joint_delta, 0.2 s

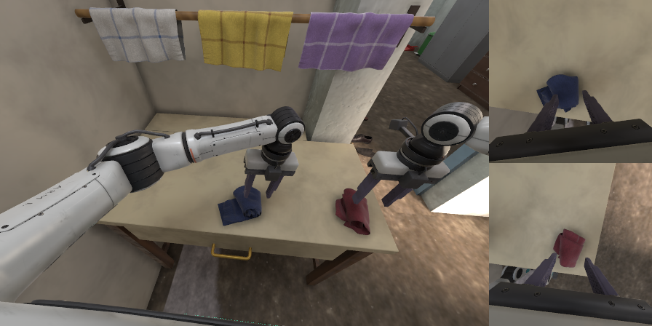R joints 90 62 -100 105 88 -80 -137, 443 -320 888, 0 1 -100, 0 -100 -1, 71. L joints 70 1 -79 72 66 -103 79, 457 -2 850, -4 17 -98, 18 -97 -18, 61. Torso joints 375. Base. Head 6 49. Camera 148 8 1341, 66 7 -75, 10 -100 0

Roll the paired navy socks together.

L475505493488481528507503 B500500500
